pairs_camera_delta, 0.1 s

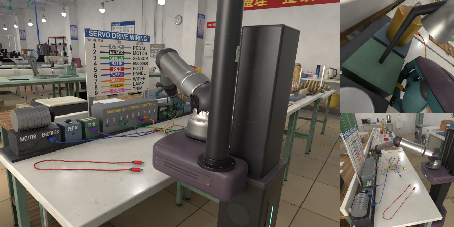R 26 -3 1486, -12 94 31, 64 -17 75, 1, tips 18 35 106, 18 57 108, 7 45 62, -10 43 56, -22 42 51. Base. Camera 403, 4 -97 -25

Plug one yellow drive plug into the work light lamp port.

position x=+2 y=+0 z=-1 rotation rx=+0.0 ry=-0.2 rz=-0.1 grip=-1 thumb thumb_x=+3 thumb_y=+20 thumb_z=-11 index index_x=+5 index_y=-22 index_z=-17 middle middle_x=+0 middle_y=+0 middle_z=+0 ring ring_x=+0 ring_y=+0 ring_z=+0 little little_x=+0 little_y=+0 little_z=+0 | base forward=+0 left=+0 turn_left=-0.1
